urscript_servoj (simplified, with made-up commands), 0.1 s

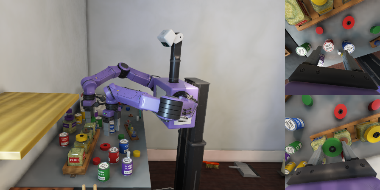R joints 115 7 62 67 95 96 -139, 563 -12 158, -1 0 -100, 32 95 -1, 58. L joints 114 54 76 114 -42 -107 -132, 454 192 164, 1 0 -100, -70 -71 0, 70. Torso joints 725. Base. Camera 548 1180 627, -24 -94 -26, -97 24 4
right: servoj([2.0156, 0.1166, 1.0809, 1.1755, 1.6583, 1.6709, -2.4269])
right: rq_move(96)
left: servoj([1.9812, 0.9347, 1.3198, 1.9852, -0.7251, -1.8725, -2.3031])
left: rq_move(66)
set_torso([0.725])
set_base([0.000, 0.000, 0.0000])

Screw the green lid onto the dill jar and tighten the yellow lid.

right: servoj([1.9566, -0.0292, 1.0825, 0.9440, 1.6590, 1.7174, -2.6121])
right: rq_move(124)
left: servoj([2.0318, 1.0243, 1.2911, 2.1123, -0.7004, -1.8877, -2.2088])
set_base([0.000, 0.000, 0.0001])
